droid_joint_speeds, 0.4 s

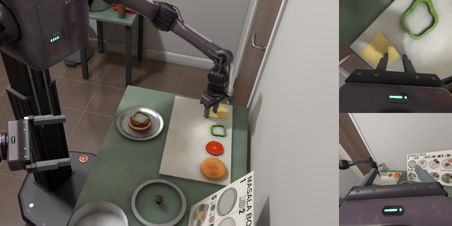R joints -26 37 49 124 -64 31 -120, 424 -292 413, 63 77 -7, 75 -63 -19, 110. L joints 44 43 -48 50 -71 -31 -117, 525 417 23, 1 5 -100, -29 -96 -5, 40. Torso joints 838. Base. Camera 893 -634 1053, -34 63 -70, 83 55 9

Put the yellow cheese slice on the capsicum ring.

[0.00, 0.00, 0.00, 0.00, 0.00, 0.00, 0.00, 0.00, 0.00, 0.00, 0.00, 0.00, 0.00, 0.00, 0.00, 1.00, 0.000, 0.000, 0.000, 0.000]
